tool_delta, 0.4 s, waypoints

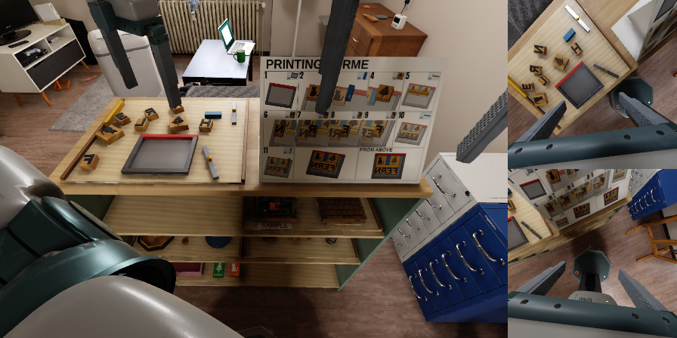R 138 138 196, 0 100 0, 83 0 -56, 128. L -214 240 447, 0 100 0, 83 0 -56, 128. Base. Camera 471, 0 73 68, 100 0 0

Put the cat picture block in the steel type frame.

R500500500500500500500 L491422500500499446440 B500500500
